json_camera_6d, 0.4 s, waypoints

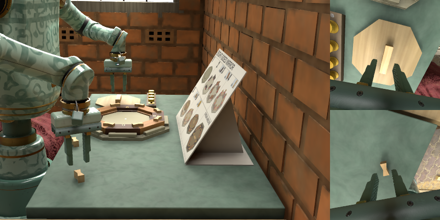R -216 120 971, -2 95 30, -88 12 -46, 31. L -193 -90 1634, -1 95 30, -100 0 -4, 37. Base. Camera 1284, 2 -96 -29
{"right": {"position": [-0.216, 0.120, 0.971], "rotation": [0.476, 0.271, -0.837, -0.879, 0.124, -0.460], "gripper": 0.031}, "left": {"position": [-0.193, -0.090, 1.634], "rotation": [0.037, 0.298, -0.954, -0.999, 0.000, -0.038], "gripper": 0.037}, "base": [0.000, 0.000, 0.000]}

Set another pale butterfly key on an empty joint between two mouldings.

{"right": {"position": [-0.216, 0.154, 0.981], "rotation": [0.477, 0.270, -0.836, -0.879, 0.124, -0.461], "gripper": 0.031}, "left": {"position": [-0.193, -0.090, 1.634], "rotation": [0.037, 0.298, -0.954, -0.999, 0.000, -0.038], "gripper": 0.037}, "base": [0.000, 0.000, 0.000]}
